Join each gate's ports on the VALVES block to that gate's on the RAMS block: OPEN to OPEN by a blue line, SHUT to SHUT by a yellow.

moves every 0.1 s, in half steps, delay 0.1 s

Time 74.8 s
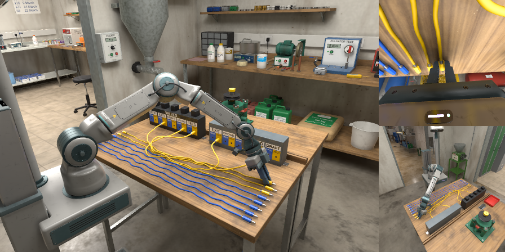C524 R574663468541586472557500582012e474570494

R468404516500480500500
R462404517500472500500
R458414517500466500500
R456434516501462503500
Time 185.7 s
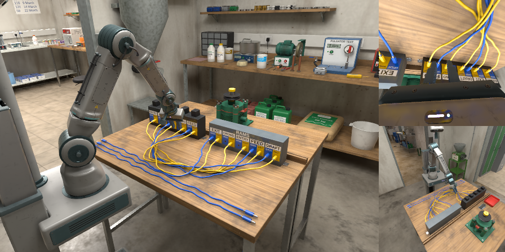C524 R477638554513587548403500526022e439523473

R397496521501460503500
R402498521502460501500
R403500519500462500500
R403500519500462500500
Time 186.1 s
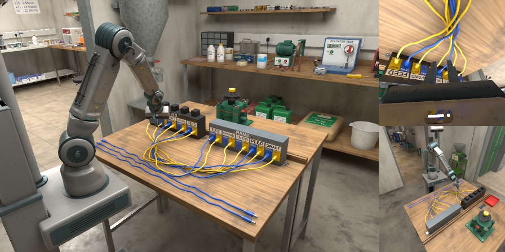C524 R456637558499587550400500498022e438522471

R403500519499460502500
R404500518499460502500
R402502521502462501500
R397508521502462501500
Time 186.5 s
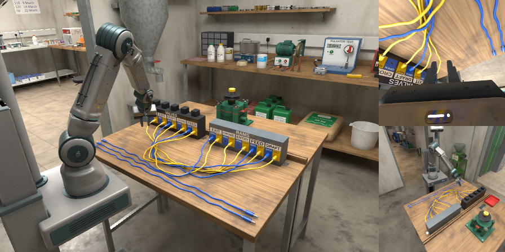C524 R435637562485587547404500471022e438523473

R393512520500462500500
R392518522500462500500
R390522521500466500500
R393530520499468502500
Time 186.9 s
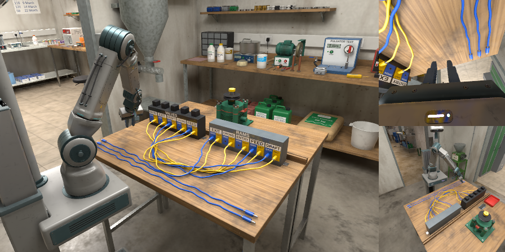C524 R413640567473587542416500446022e438526481

R396534520499472502500
R399540522500474500500
R400544520502478501500
R411544517502482501500
